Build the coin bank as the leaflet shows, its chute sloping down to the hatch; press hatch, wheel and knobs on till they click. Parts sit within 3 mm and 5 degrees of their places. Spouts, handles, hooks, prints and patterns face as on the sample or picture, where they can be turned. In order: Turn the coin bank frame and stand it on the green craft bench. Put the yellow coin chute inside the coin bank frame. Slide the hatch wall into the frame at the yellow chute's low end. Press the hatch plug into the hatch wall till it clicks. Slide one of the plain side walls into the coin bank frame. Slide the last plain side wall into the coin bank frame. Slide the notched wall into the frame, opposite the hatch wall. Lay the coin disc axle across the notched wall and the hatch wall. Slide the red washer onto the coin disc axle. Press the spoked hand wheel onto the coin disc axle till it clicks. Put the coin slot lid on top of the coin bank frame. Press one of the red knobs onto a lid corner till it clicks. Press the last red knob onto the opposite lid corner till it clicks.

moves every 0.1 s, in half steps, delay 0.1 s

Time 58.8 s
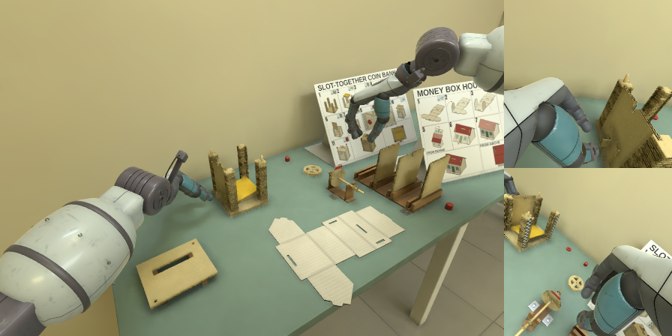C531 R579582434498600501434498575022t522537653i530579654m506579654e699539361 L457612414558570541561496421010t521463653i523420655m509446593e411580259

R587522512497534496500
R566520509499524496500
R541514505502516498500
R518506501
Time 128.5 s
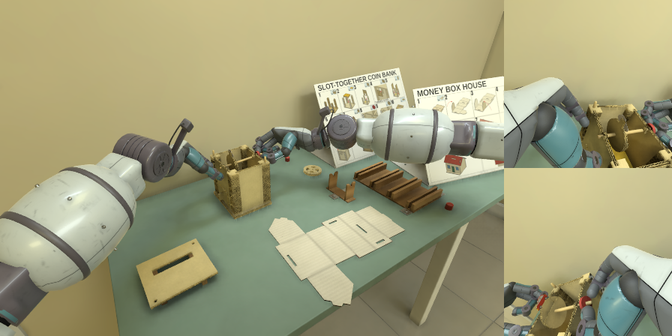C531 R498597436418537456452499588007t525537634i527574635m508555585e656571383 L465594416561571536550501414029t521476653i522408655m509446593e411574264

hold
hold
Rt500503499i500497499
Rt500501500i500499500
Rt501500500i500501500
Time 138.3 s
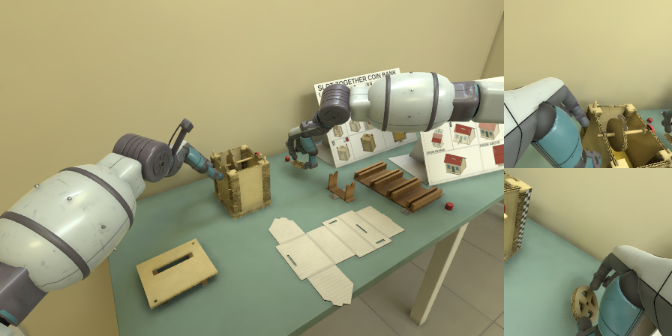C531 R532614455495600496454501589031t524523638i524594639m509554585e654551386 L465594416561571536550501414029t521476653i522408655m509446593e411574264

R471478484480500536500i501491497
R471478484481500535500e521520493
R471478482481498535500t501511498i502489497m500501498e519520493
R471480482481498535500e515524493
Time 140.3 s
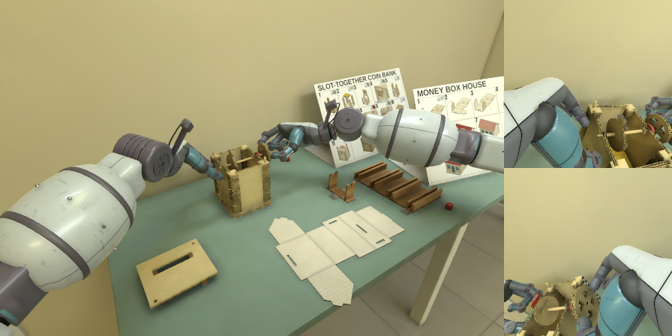C531 R505596439422542455450500586031t524523638i524594639m509555579e657582379 L465594416561571536550501414029t521476653i522408655m509446593e411574264

R499502496497502505500 L504500501
R499502496497502505500 L507500503
R497502496497502505500 L507500503
R495502497
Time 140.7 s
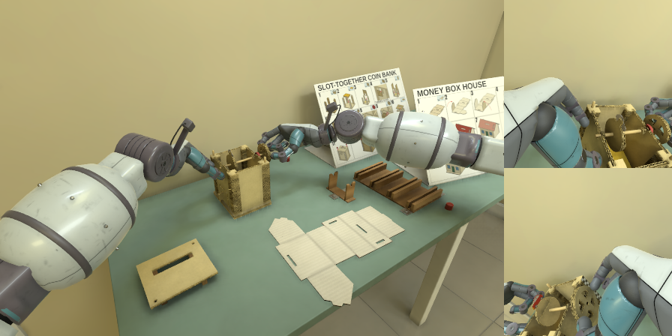C531 R505596439420539455451500587031t524523638i524594639m509555579e658583379 L466594417561571536550501414029t521476653i522408655m509446593e412574265

R495502497
R493500495
R491500493
R489500494
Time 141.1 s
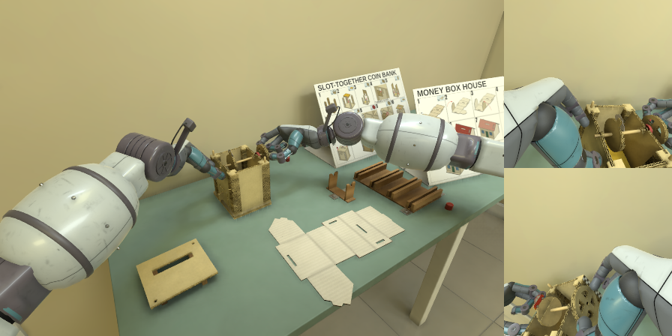C531 R503596438419538455451500587031t524523638i524594639m509555579e657584379 L466594417561571536550501414029t521476653i522408655m509446593e412574265

R489500496
R491500495 L505500503
R491500495 L509500507
R491502493 L516502510
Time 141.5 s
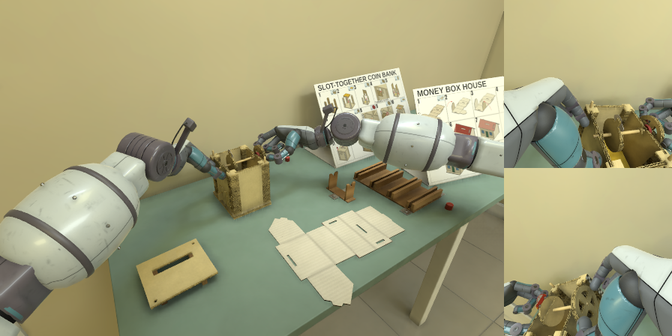C531 R502596437419538455451500587031t524523638i524594639m509555579e656584379 L467594417561571536551501414029t520476653i522408655m509446593e412574266

R484502490 L522504511t501500500
R479502485 L526504512
R473504482 L526504512t504501501
R470504481 L526504510t506501501
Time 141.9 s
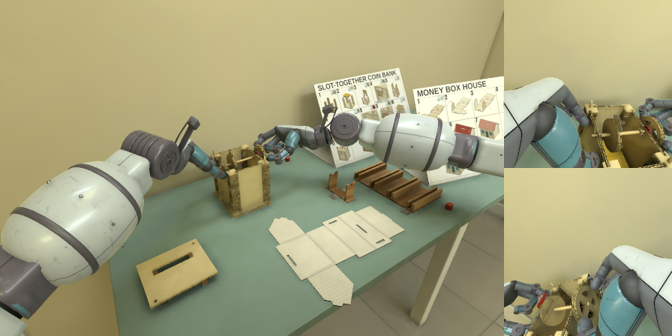C531 R501596437419538456452500588032t522522637i524594637m509555579e656583379 L468594418560571537552501414029t517476653i521406655m509446593e412575267

R468504479 Lt507501501i500502500
Lt508501501
R472506478 Lt510502501
L528506510i501503500
Lt512502501
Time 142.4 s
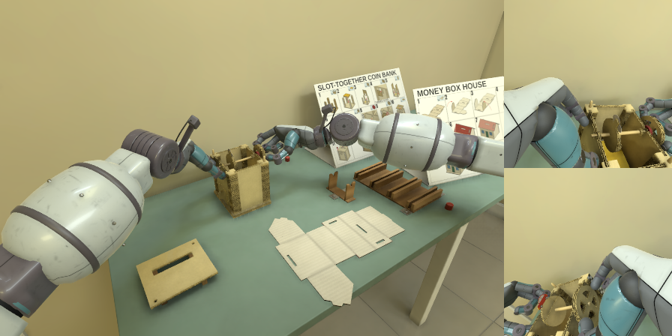C531 R501596437419538456453500588032t521522636i524594637m509555579e656583379 L467594418559572536552500415029t517476653i521406655m509446593e412575267

Rt502512499i501489499 Lt512504501i500501500
R477506482t501504500i501496500e489494506 L523506506t513505501
R484506486t500500501i500500501 L516506501t514505501
R490504491t500499502i500501502 L508504499
R497502496t498498503i499501503 L501504496t513505500
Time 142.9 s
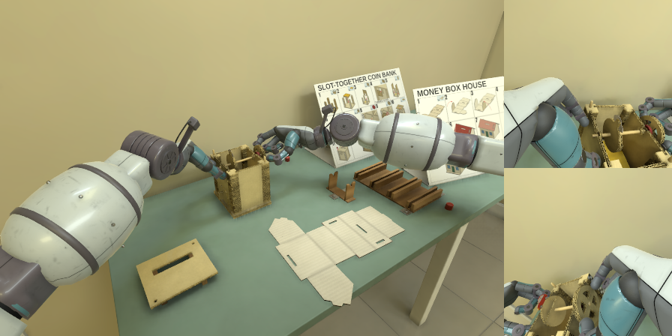C531 R501596437419538455452500588033t520522636i524595637m509555579e656583380 L467594418560572536551501414032t522479653i522408654m509446593e412575266

R500502498t500498504i499501504 L499500496t510503500i500499500
R502502498t499498504i499501505 L498498498500500498500t506500500
R502500500i499501505 Lt503499500i500498500
L500496500t500498500i500497500
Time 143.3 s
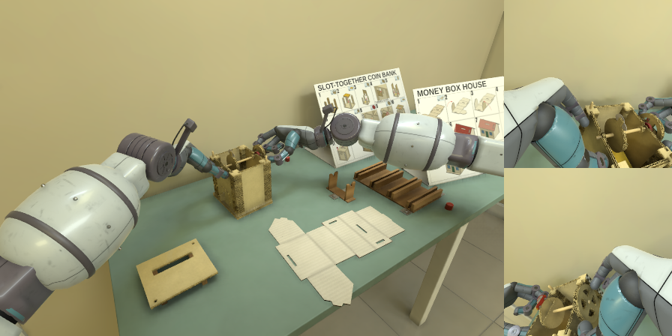C531 R502596437419538455452500588037t519519641i523598643m509555579e657583379 L467594417561571536550500414035t529482654i522408654m509446593e412575266

R502500500t501500501 L500496500t499497500
R504498501 L498492498t497497500i500497501
R515488508 L489482494t495497499i500502500e494486491
R527480514 L478474487t495493499i501508499m500500497e491480485
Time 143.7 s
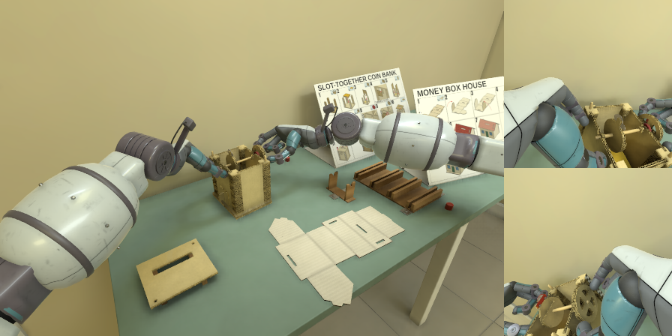C531 R503595438419538455451500587037t520519642i522598644m509555579e657583379 L466592416561571536551500414033t526479653i522405655m509446593e411574265

R529476518t501500499i500500499m500499505 L473472486t496500500i500501500m500500501e491482483
R522482513m500500507 L478478487t497501500m500500501e491486483
R511488508t501500500m500500507 L487486494e494490491
R505496503t501500500m500500507 Lt499501500e500500500
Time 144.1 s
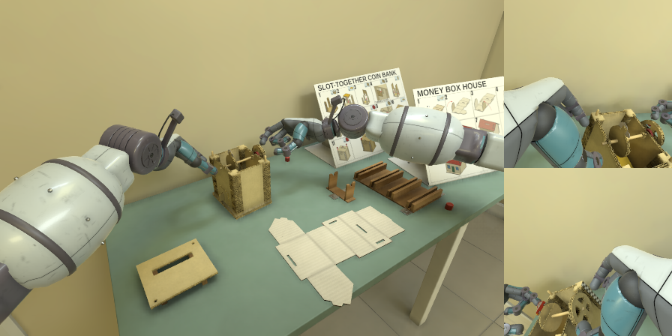C531 R508591440419538455451500587037t521519642i523597644m509555586e660581379 L461587414561571536551501414031t522478653i522407655m509446593e410571262

Rm500499506
Rm500500505
hold
hold
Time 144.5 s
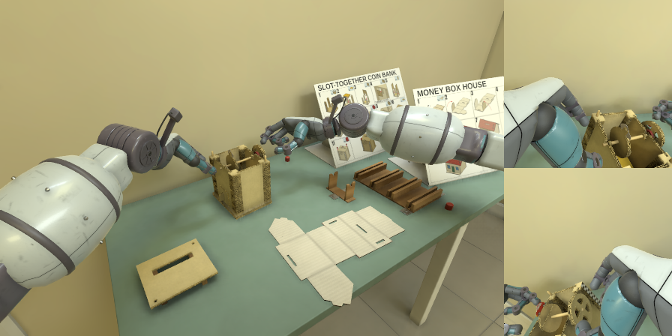C531 R508591440419538455451500587036t522519642i523597644m509554592e660581379 L461587414561571536551500414032t521478653i522406655m509446593e410571262

Li500499500
Lt500508501i500488499m499499505
Lt499526500i500466494m498485527
Lt499546492i504449484m497444546
Lt500551482i508454481m498412535
